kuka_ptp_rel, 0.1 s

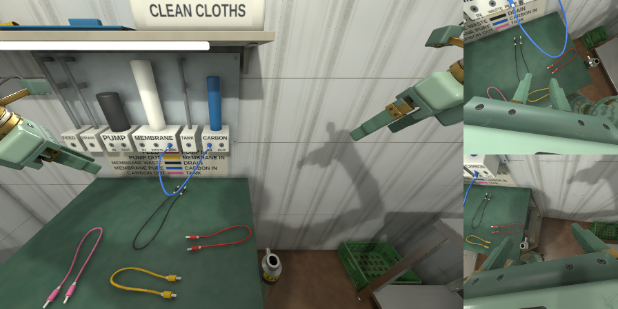R joints 107 69 -61 116 137 -117 69, 427 -306 486, 52 20 -83, 34 -94 -1, 110. L joints 93 81 -58 124 134 -100 39, 400 312 416, 44 -33 -84, -61 -79 -1, 34. Torso joints 421. Base. Head 0 33. Camera 129 0 618, 84 0 -55, 0 -100 0

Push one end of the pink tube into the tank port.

R: PTP_REL {A1 0.04, A2 -0.06, A3 -0.02, A4 0.01, A5 0.00, A6 -0.03, A7 0.08}
L: PTP_REL {A1 -3.52, A2 2.99, A3 -1.20, A4 0.27, A5 1.00, A6 4.30, A7 -11.63}
